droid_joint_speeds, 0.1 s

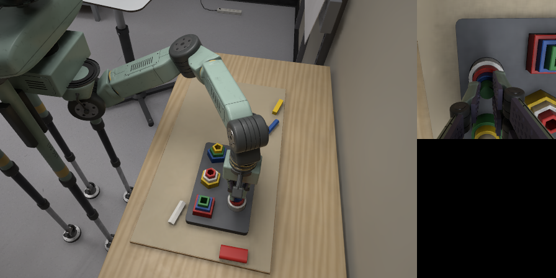R joints -20 113 86 81 68 97 29, 738 -225 102, 1 0 -100, -100 5 -1, 14. Torso joints 587. Base. Camera 724 -618 820, -10 61 -79, 98 17 0

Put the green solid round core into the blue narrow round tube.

[0.00, -0.01, 0.01, 0.01, 0.01, -0.01, 0.00, 0.93, 0.000, 0.000, 0.000, 0.00]
